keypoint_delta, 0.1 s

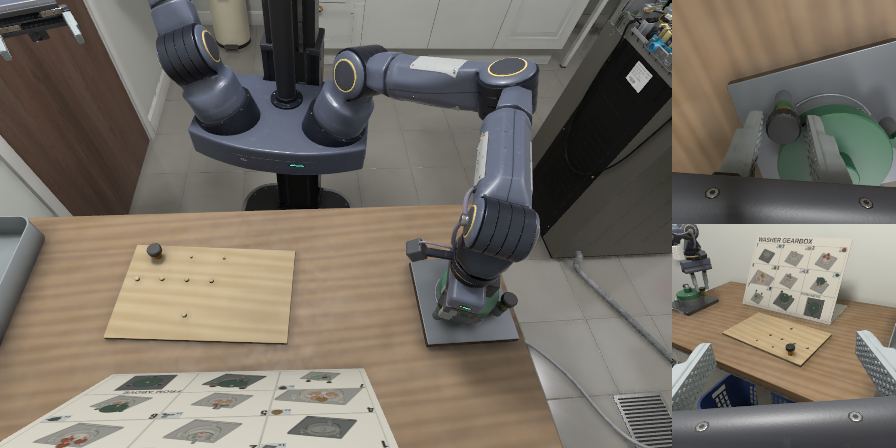R -521 411 669, 58 12 -81, -81 -4 -59, 110. L 219 600 258, 0 100 0, 27 0 96, 32. Base. Camera 1543, 4 82 57, 100 -5 0

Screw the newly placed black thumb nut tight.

R500500500500500500500500500 L499500501476500500525499498 B500500500
